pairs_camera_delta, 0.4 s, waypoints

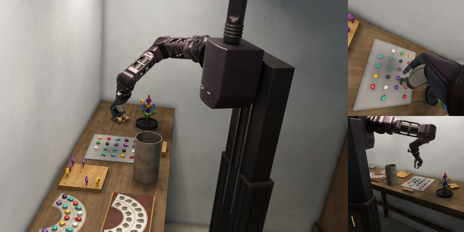R -234 22 1714, 26 93 26, -83 8 54, 6, tips 12 26 104, 13 52 106, 5 37 63, -8 33 55, -18 33 50. Base. Camera 1740, 10 -91 -41

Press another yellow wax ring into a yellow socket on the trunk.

position x=-23 y=+81 z=-139 rotation rx=+8.1 ry=-22.3 rz=+1.8 grip=+1 thumb thumb_x=+0 thumb_y=-1 thumb_z=+0 index index_x=+0 index_y=+1 index_z=-1 middle middle_x=+0 middle_y=+0 middle_z=-1 ring ring_x=+0 ring_y=+0 ring_z=+0 little little_x=+0 little_y=+0 little_z=+0 | base forward=+0 left=+0 turn_left=+0.0
